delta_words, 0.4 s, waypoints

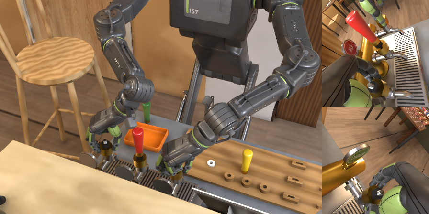R -175 832 802, 0 100 0, -100 0 -2, 30, tips 16 25 124, 24 69 125, 6 69 125, -10 41 58, -21 41 52. L 25 831 712, 0 100 1, 100 0 3, 30, tips 15 -24 124, 24 -68 126, 6 -69 125, -9 -40 58, -21 -40 52. Base. Camera 985, -1 65 76, 100 2 0

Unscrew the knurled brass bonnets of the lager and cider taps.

R left 1 up 1 away 1 ccw 30 close 15t501530489i497484495m500485494r499501499l500500499 L up 1 ccw 30 close 15t502478494i499510497m500510496r499499498l500498499 B500500500
